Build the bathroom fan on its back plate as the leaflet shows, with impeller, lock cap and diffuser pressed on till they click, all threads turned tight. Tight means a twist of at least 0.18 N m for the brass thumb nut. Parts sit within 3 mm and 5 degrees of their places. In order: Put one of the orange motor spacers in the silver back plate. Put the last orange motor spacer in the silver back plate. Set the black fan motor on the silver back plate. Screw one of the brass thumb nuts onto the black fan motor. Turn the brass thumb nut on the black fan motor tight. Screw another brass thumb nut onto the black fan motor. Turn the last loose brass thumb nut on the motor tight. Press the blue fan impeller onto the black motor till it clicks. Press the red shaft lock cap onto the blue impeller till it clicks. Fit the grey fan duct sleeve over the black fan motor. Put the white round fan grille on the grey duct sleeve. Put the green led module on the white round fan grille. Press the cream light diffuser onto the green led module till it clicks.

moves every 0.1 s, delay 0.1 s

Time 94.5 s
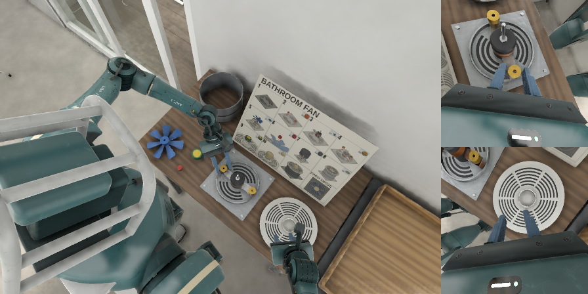C568 R539747276494588547600502509037e533667182 L493758334522577440406500467035e415688391

L499501500511500504500
L500501501516500505500
L500500501518500505500
L500500501518500506500
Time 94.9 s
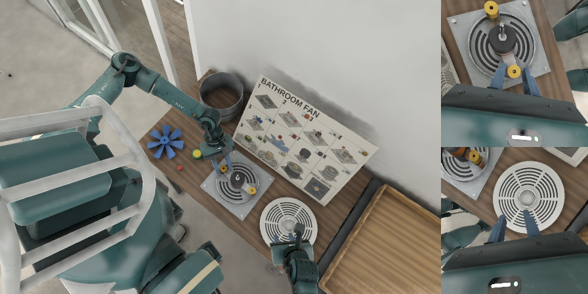C568 R539747276494588547600502509037e533667182 L493758334516589456406500467035e423681391

L500501501518500506500
L499501501518500506500
L499501502518500505500
L500502502518500505500
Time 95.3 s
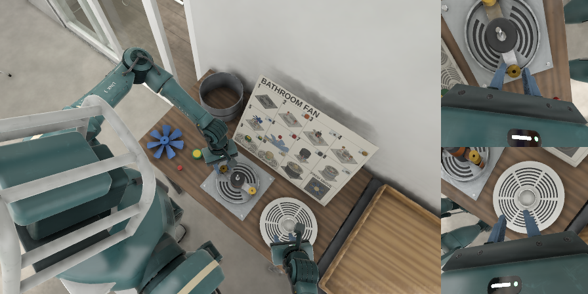C568 R539747276494588547600502509037e533667182 L493759335507598481406500467035e435675388

L500502501518500505500
L500501501513489505500
L500500501506470503500e509500493
L500500501501456501500
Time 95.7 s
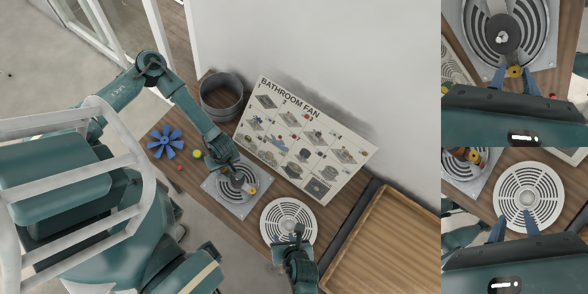C568 R539747276494588547600502509037e533667182 L493759336500600500414500448035e443673383

L499500500500452500500
L499500500500451500500
L500500500500451500500
L500500500500451500500e498506500
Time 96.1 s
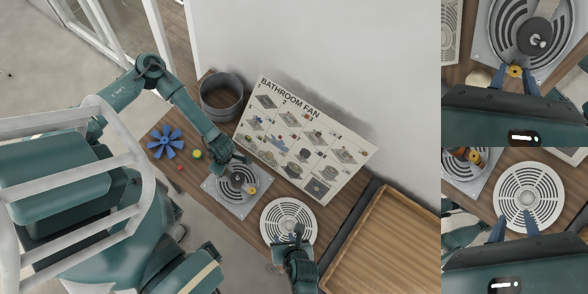C568 R539747276494588547600502509037e533667182 L493759336500600500471500404035e441676383

L500500500500451500500
L500500500500451500500
L500500500500451500500
L500500500500452500500
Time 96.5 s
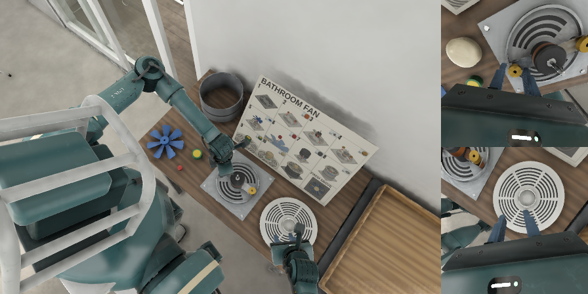C568 R539747276494588547600502509037e533667182 L493759336500600500543500410035e440680383

L500501500500452500500
L500500500500451500500
L500500500500451500500e496508500
L500500500500452500500
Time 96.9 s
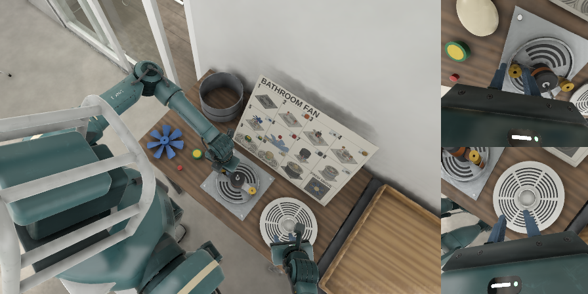C568 R539747276494588547600502509037e533667182 L493759336500600500592500461035e438684383

L500500500500451500500
L500500500500462500500
L500500500500482500500
hold
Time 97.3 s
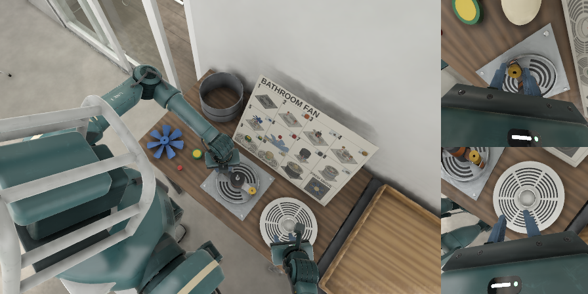C568 R539747276494588547600502509037e533667182 L493759336500600500599500512035e436688383

hold
hold
L501501499500500500465
hold
hold
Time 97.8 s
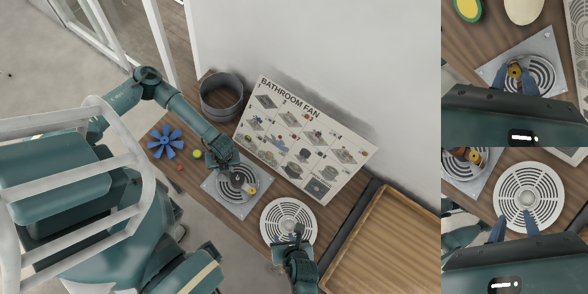C568 R539747276494588547600502509037e533667182 L493759335500600501599500513026e436688382

hold
hold
L500501500
L500502500499504500500
L500502500499522500500
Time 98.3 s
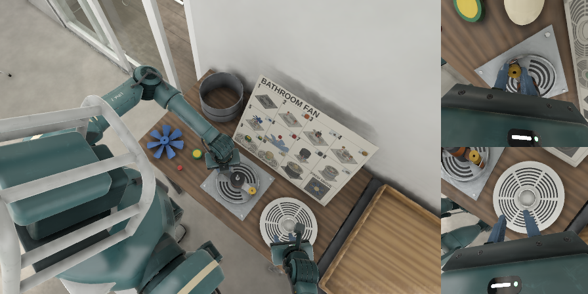C568 R539747276494588547600502509037e533667182 L493759335500600500599500510025e436688382

L500502500500542500500
L500502500500552500500e507486501
L500502500500554500500
L500502500500555500500
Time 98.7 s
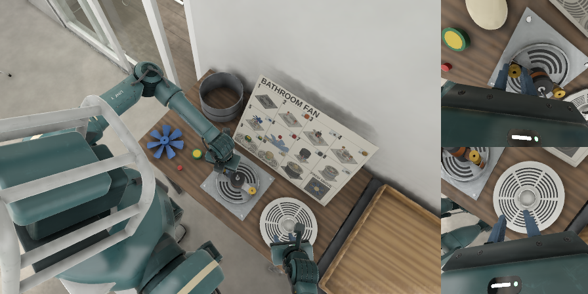C568 R539747275494588547600502509037e533667182 L493759335500600500583500444025e439683383

L500502500500555500500
L500502500500554500500
L500502500500554500500
L500502500500554499500e505488500
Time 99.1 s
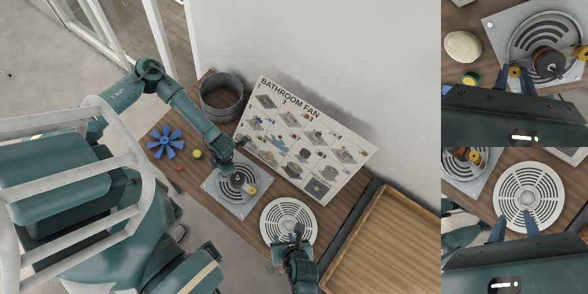C568 R539747275494588547600502509037e533667182 L493759335499600500517500401025e441679383

L500502500500555499500
L500502500500555500500
L500502500500554500500
L500502500500554500500
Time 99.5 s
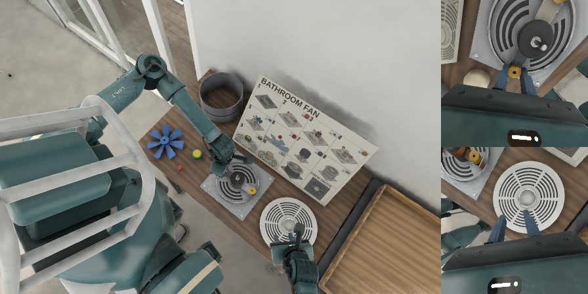C568 R539747276494588547600502509037e533667182 L493759335500600500440500420025e443674383

L500502500500554500500
L500501500499554500500
L500501500500555500500e505490498
L500501500500555500500
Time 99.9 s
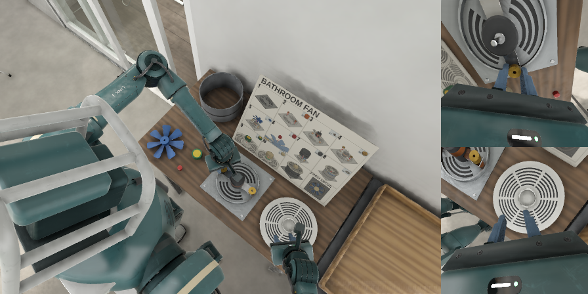C568 R539747276494588547600502509037e533667182 L493759335500600500401500488025e445671382

L500501500500554500500
L500501500500554500500
L501501500500554500500
L501501500500554500500e505491497
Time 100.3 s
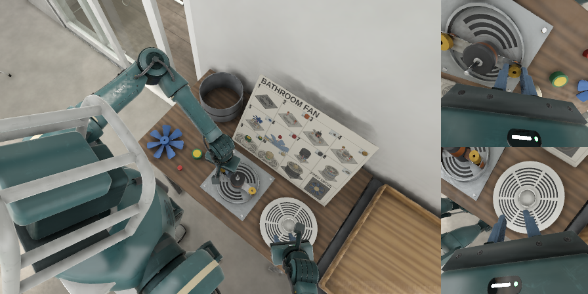C568 R539747276494588547600502509037e533667182 L493759335499600500423499564025e446668382

L501501500500553500500
L501501500500554500500
L501501499499554500500
L501501499499554500500
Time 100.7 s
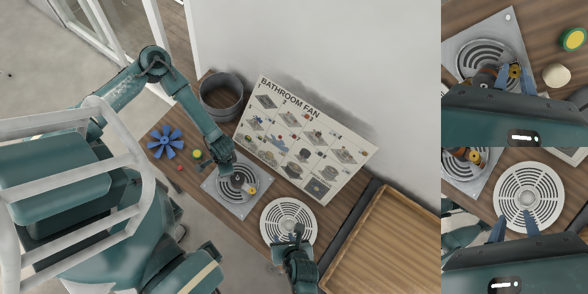C568 R539747276494588547600502509037e533667182 L493759336499600500493500600025e448665381

L501501499499550499500
L501501499499531499500e502496498
L501501499500511500500
L501501499500502500500
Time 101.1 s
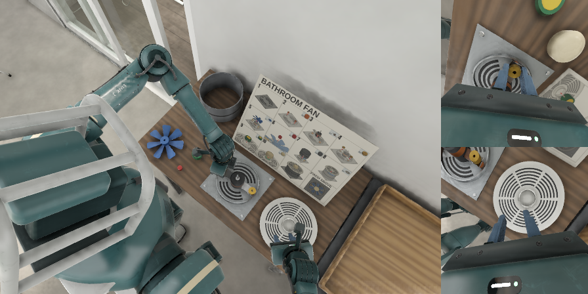C568 R539747276494588547600502509037e533667182 L493759336499600501540500592025e449663380

hold
L501501499499500500510
L501501499499500500507
hold
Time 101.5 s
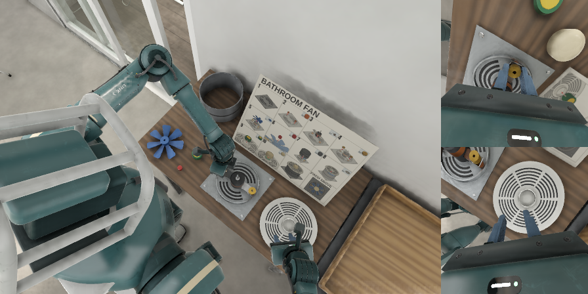C568 R539747276494588547600502509037e533667182 L493759336499600500540500591025e449663380

hold
hold
hold
L500500500500496500500
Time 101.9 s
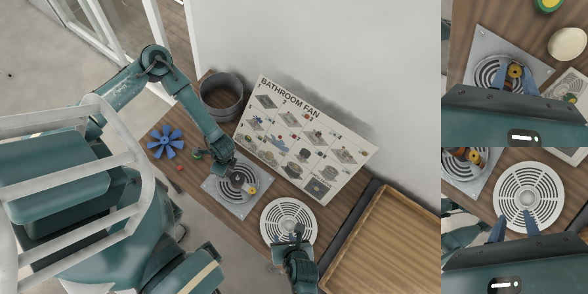C568 R539747276494588547600502509037e533667182 L493760335499600500540501591032e449663380

L500500500500477500500
L500500500500456500500
L500500500501447500500
L500500500501445500500
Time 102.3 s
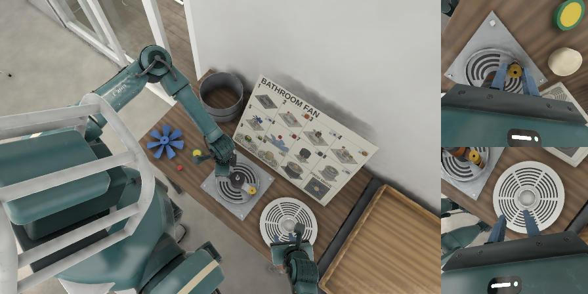C568 R539747276494588547600502509037e533667182 L493760335500600500488500599032e448665381

L500500501500444500500
L500500501500445500500
L500500500500445500500
L500500499500445500500
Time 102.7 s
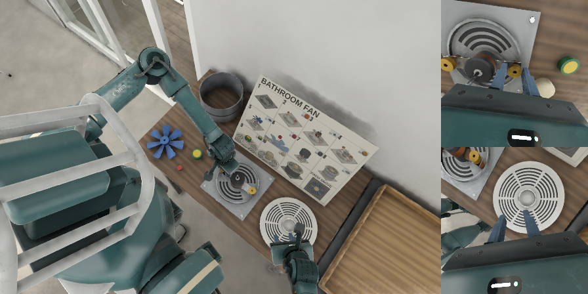C568 R539747276494588547600502509037e533667182 L493760335500600500418500558032e446669382

L500500500500445500500e497504502
L500500501500445500500
L500500500500445500500
L499500500500445500500
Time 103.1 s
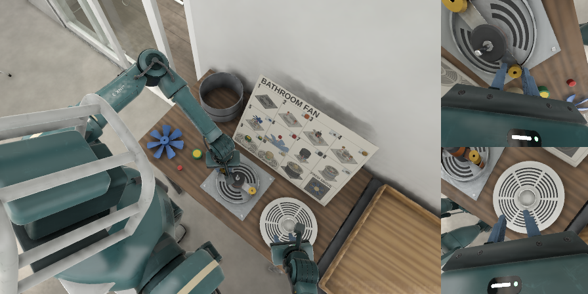C568 R539747276494588547600502509037e533667182 L493760335500600500402500479032e444671382

L500500500500445500500
L500500500500445500500
L500500500500445500500
L500501500500445500500
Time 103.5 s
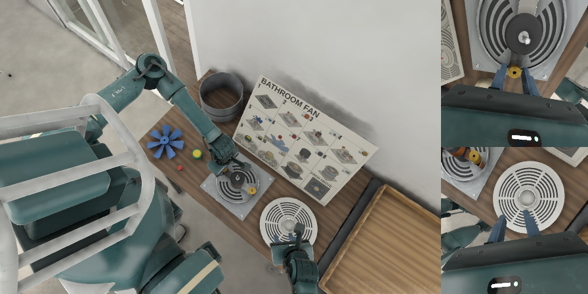C568 R539747276494588547600502509037e533667182 L493760335500600500449500414032e442676383

L500500500500445501500
L500500500500445501500
L500500500500445500500e496508500
L500500501501445500500
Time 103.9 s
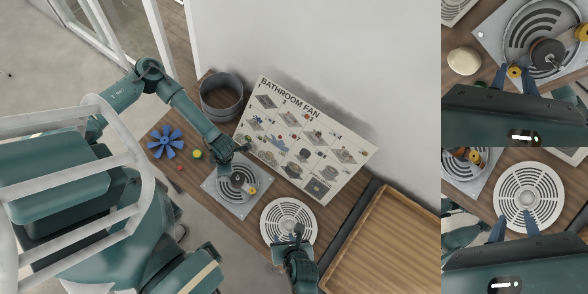C568 R539747276494588547600502509037e533667182 L493760335500600500529500404032e440680383

L500500501501446500500
L500501500500445500500
L500500500500445500500
L500500500500445500500
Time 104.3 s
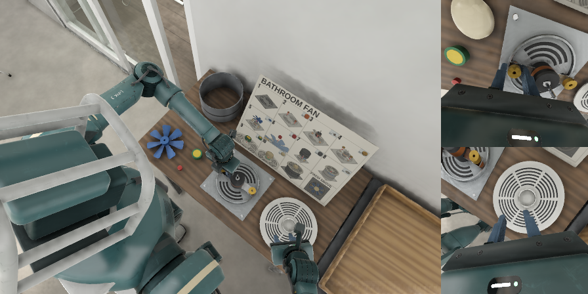C568 R539747276494588547600502509037e533667182 L493760335500600500590500457032e437686382

L500500500500445500500e495510498
L500500500500449501500
L500500500500468501500
L500501500500489500500
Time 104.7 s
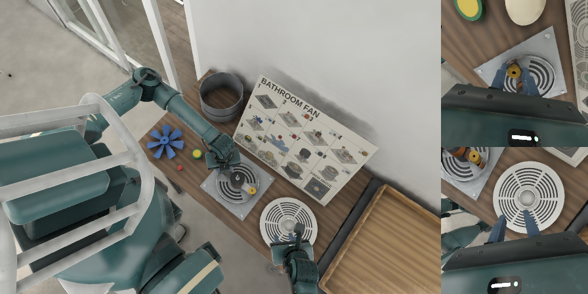C568 R539747276494588547600502509037e533667182 L493760335499600500597501523032e435690381

L500500500
L500500500500500500468
hold
L500500500
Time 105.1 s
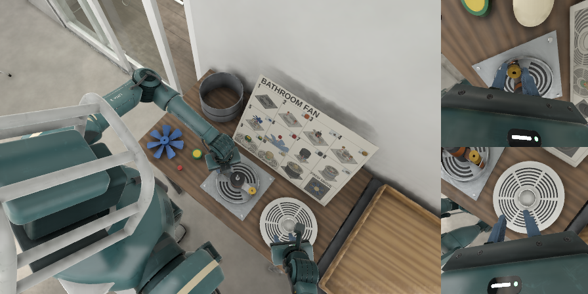C568 R539747276494588547600502509037e533667182 L493760335499600500597501525026e435690381

hold
L500500500500504500500
L500500500500523500500
L500500500500544499500
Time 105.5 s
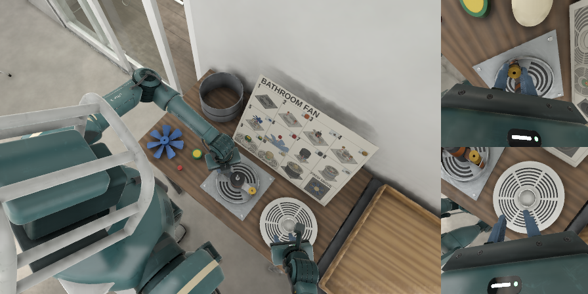C568 R539747276494588547600502509037e533667182 L493760335499600500599501511025e436689382

L500500500500553499500
L500500500500555500500
L500500499500555500500e507485502
L500500499500555499500
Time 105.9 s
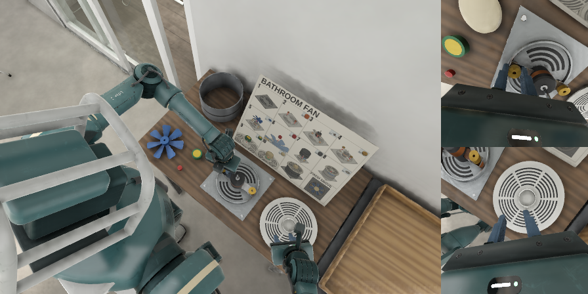C568 R539747276494588547600502509037e533667182 L493760335499600500576501435025e438684382

L500500499499555500500
L500500500499555500500
L500500500499555499500
L500500500499555499500
